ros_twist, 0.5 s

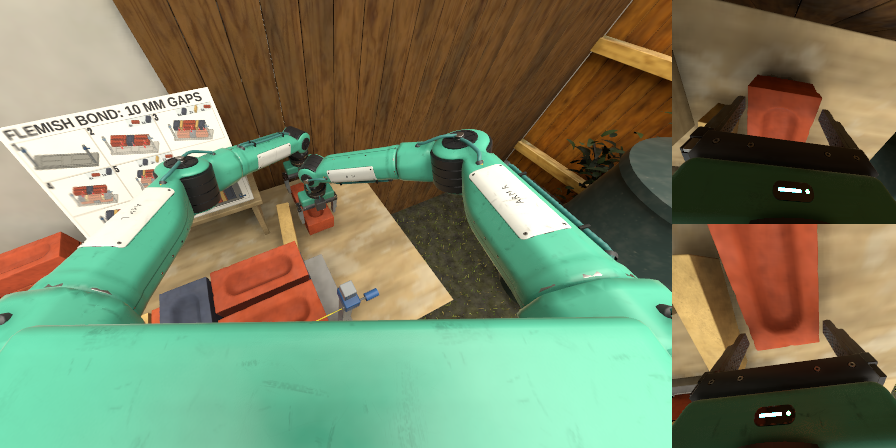R 614 57 77, -1 0 -100, 41 -91 -1, 110. L 761 121 74, 0 0 -100, 40 -92 0, 110. Base. Head -1 56. Camera 129 -1 736, 56 -1 -83, -1 -100 0

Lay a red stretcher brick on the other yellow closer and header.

right_twist: {linear: {x: 0.000, y: 0.001, z: -0.041}, angular: {x: 0.00, y: 0.00, z: 0.00}}
right_gripper: {position: 0.110}
left_twist: {linear: {x: 0.000, y: 0.000, z: -0.041}, angular: {x: 0.00, y: 0.00, z: 0.00}}
left_gripper: {position: 0.110}
cmd_vel: {linear: {x: 0.000, y: 0.000}, angular: {z: 0.000}}
head: {pan: 0.00, tilt: 0.00}
